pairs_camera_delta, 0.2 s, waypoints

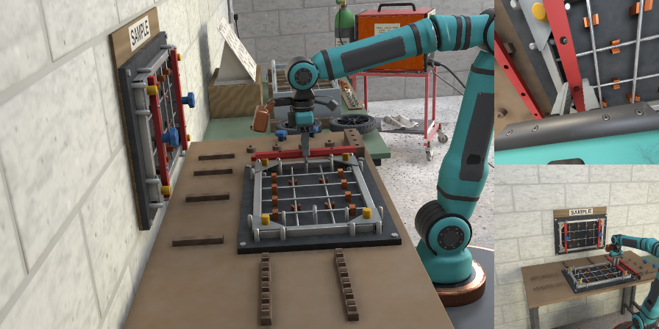R 168 -41 1752, 8 94 34, -3 34 -94, 22. Camera 663, -8 -94 -34

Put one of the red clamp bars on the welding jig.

position x=-1 y=+3 z=+2 rotation rx=+0.0 ry=+0.4 rz=+0.3 grip=-22
